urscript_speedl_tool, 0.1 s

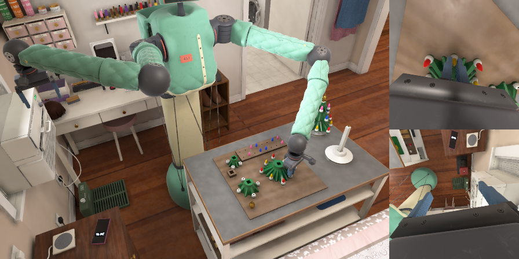R -666 583 931, 0 100 0, -88 0 -47, 110. L 396 1132 933, 0 100 0, -76 0 -65, 11. Base. Camera 1977, -6 65 76, 100 9 0

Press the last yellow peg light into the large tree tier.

speedl(in_tool([-0.006, 0.001, -0.001, 0.00, 0.00, 0.00]), a=5) # right
rq_move(0) # right
speedl(in_tool([-0.003, 0.000, 0.001, 0.00, 0.00, 0.00]), a=5) # left
rq_move(255) # left
set_base([0.000, 0.000, 0.00])
